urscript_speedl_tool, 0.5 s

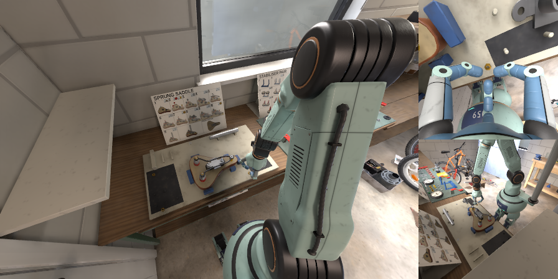R 216 666 335, -1 100 -1, 85 0 -52, 22, tips 0 -19 132, 16 9 133, -16 9 133. Base. Head -22 51. Camera 709, 0 77 63, 100 0 0

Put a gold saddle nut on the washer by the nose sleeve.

speedl(in_tool([0.000, 0.002, 0.018, 0.00, 0.00, 0.00]), a=5)
rq_move(216)
set_thumb([0.000, 0.000, 0.000])
set_index([0.000, 0.000, 0.000])
set_middle([0.000, 0.000, 0.000])
set_base([0.000, 0.000, 0.000])
set_head([0.00, 0.00])
